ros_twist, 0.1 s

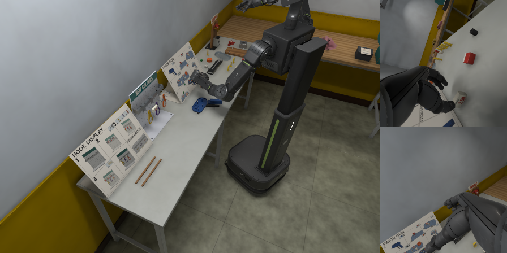R 432 -8 554, 28 79 -54, 93 -37 -7, 81, tips 13 -10 103, 18 89 104, 3 90 105, -11 90 102, -24 88 86. L 492 244 62, 43 -17 -89, -1 98 -20, 34, tips 13 -16 105, 20 -63 105, 5 -62 105, -8 -34 55, -18 -33 50. Base. Camera -675 1319 1154, 55 -45 -70, -63 -77 0

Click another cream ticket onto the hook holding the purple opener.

right_twist: {linear: {x: 0.000, y: 0.000, z: 0.000}, angular: {x: 0.00, y: 0.00, z: 0.00}}
right_gripper: {position: 0.081}
right_thumb: {thumb_x: 0.000, thumb_y: 0.000, thumb_z: 0.000}
right_index: {index_x: 0.000, index_y: 0.000, index_z: 0.000}
right_middle: {middle_x: 0.000, middle_y: 0.000, middle_z: 0.000}
right_ring: {ring_x: 0.000, ring_y: 0.000, ring_z: 0.000}
right_little: {little_x: 0.000, little_y: 0.000, little_z: 0.000}
left_twist: {linear: {x: 0.015, y: -0.001, z: -0.030}, angular: {x: 0.00, y: 0.00, z: 0.00}}
left_gripper: {position: 0.034}
left_thumb: {thumb_x: 0.000, thumb_y: 0.000, thumb_z: 0.000}
left_index: {index_x: 0.000, index_y: 0.000, index_z: 0.000}
left_middle: {middle_x: 0.000, middle_y: 0.000, middle_z: 0.000}
left_ring: {ring_x: 0.000, ring_y: 0.000, ring_z: 0.000}
left_little: {little_x: 0.000, little_y: 0.000, little_z: 0.000}
cmd_vel: {linear: {x: 0.000, y: 0.000}, angular: {z: 0.00}}
